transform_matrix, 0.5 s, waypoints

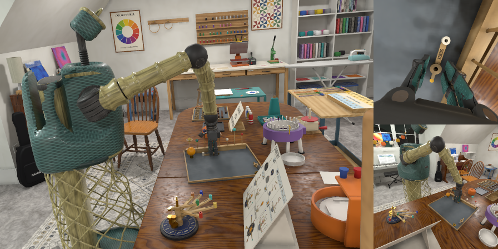R 709 -12 788, 1 -1 -100, 24 97 -1, 38. Base. Camera 132 -1646 1560, 24 92 -32, 96 -27 -8
matrix: -0.971 0.241 0.006 0.709 0.241 0.971 -0.008 -0.012 -0.008 -0.006 -1.000 0.788; gripper: 0.038
base: 0.000 0.000 0.000

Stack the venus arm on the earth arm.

matrix: -0.973 0.233 0.004 0.708 0.233 0.973 0.001 -0.012 -0.004 0.002 -1.000 0.788; gripper: 0.002
base: 0.000 0.000 0.001
